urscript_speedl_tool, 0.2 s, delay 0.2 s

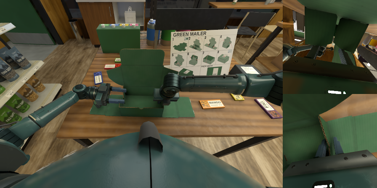R 111 478 346, 0 95 31, 100 1 -2, 24. L -94 428 347, 99 11 -3, 3 -1 100, 61. Base. Head 3 50. Camera 515, 0 77 64, 100 0 0

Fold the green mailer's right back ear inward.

speedl(in_tool([0.028, 0.006, -0.160, 0.03, -0.13, 0.01]), a=5) # right
rq_move(198) # right
speedl(in_tool([0.000, 0.000, 0.000, 0.00, 0.00, 0.00]), a=5) # left
rq_move(114) # left
set_base([0.000, 0.000, 0.00])
set_head([0.00, 0.00])
